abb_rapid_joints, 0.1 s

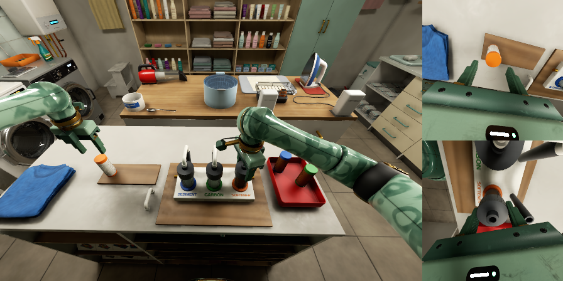R joints 62 27 -65 103 111 -132 -173, 435 -109 135, 0 -1 -100, 95 30 0, 57. L joints 89 61 -93 81 119 -98 50, 498 433 163, 0 0 -100, -1 -100 0, 62. Torso joints 410. Base. Head 0 45. Camera 124 2 589, 71 0 -71, 1 -100 0
T_ROB_R: MoveAbsJ [62.0,26.5,-65.1,102.9,111.5,-131.9,-172.5], vmax, fine, tool0;
T_ROB_R: g_MoveTo 57.1;
T_ROB_L: MoveAbsJ [89.0,61.5,-93.3,81.1,118.9,-98.3,49.5], vmax, fine, tool0;
T_ROB_L: g_MoveTo 62.0;
Set_torso [409.5];
Set_base [0.0,0.0,0.0];
Set_head [0.4,45.0];

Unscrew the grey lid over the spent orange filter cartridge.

T_ROB_R: MoveAbsJ [61.4,26.6,-64.9,103.3,111.0,-131.5,-172.6], vmax, fine, tool0;
T_ROB_R: g_MoveTo 47.2;
T_ROB_L: MoveAbsJ [89.0,61.5,-93.3,81.2,118.9,-98.3,49.6], vmax, fine, tool0;
Set_base [-0.1,0.0,0.0];
Set_head [0.3,45.1];
